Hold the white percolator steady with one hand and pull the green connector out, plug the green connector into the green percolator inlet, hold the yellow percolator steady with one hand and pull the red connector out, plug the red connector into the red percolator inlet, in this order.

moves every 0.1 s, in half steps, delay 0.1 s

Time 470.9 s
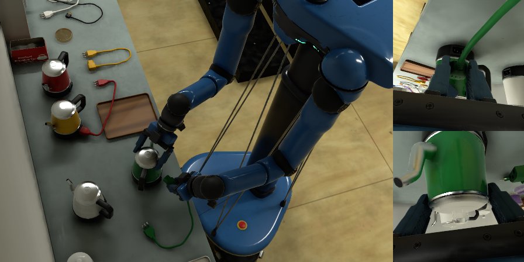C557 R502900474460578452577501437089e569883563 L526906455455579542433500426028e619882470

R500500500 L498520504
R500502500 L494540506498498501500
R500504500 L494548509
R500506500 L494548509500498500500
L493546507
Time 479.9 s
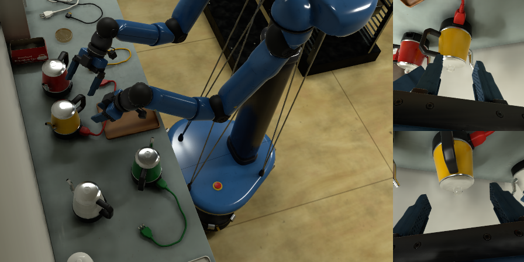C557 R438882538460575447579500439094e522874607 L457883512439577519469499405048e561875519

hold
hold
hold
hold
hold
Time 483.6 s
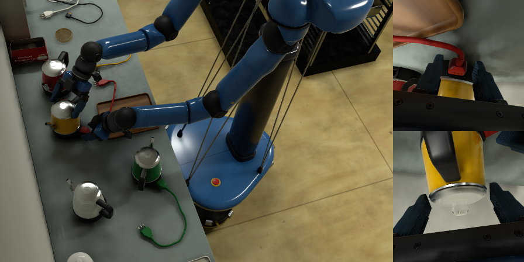C557 R426898519459575449578500438094e513866596 L446923513439576521468500405048e559874520

L498504501
hold
R501500502502500499484 L502498499500500500470
hold
hold
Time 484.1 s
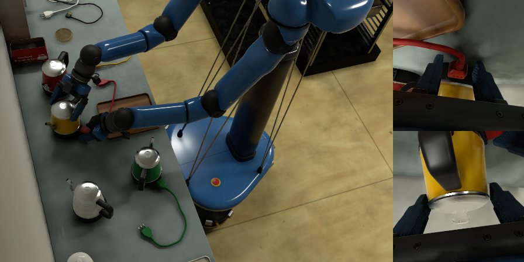C557 R426900518459576449578500438092e513865596 L445924513439577521468500405048e559874520

hold
hold
hold
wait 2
R500510500
R500520500
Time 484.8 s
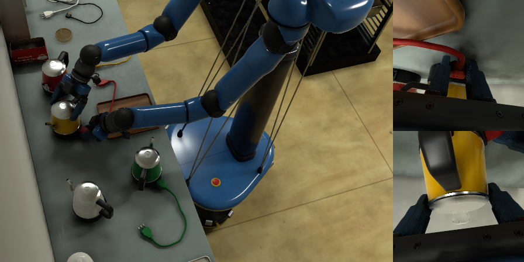C557 R426900518459576449578500438089e513865596 L445924513439577521468500405028e559874520

R500526500 L503500501
R498532501 L506500498
R497532502502502499500 L512500497
R495532503 L522500493
R497532502 L534500489
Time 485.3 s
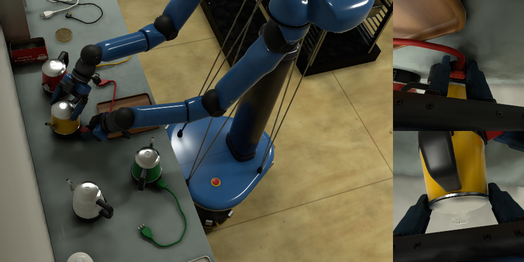C557 R426900518459574447578500438089e513866597 L446924513439576520468500405028e560875520

R498534501 L539500486
R500534500 L522500493
hold
hold
L496504498
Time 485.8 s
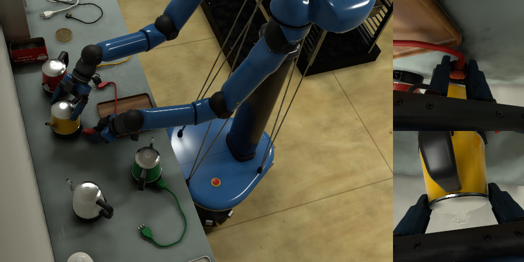C557 R426900518458574447578500438089e514866597 L452923512439576521468500405028e565877520

hold
R500524500505502497510 L503488493
R501510502 L510462491
R503502501 L521434488
R502496499 L533414488
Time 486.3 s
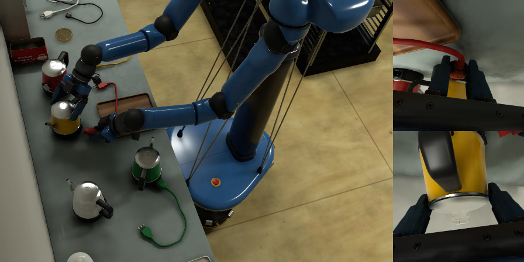C557 R426901518459575448578500438094e514866597 L454918510439577521468500405028e567878520

L542402486
L543396488
L533398499501500502500
L521400513502500503500
R499488503 L508402530503500505500
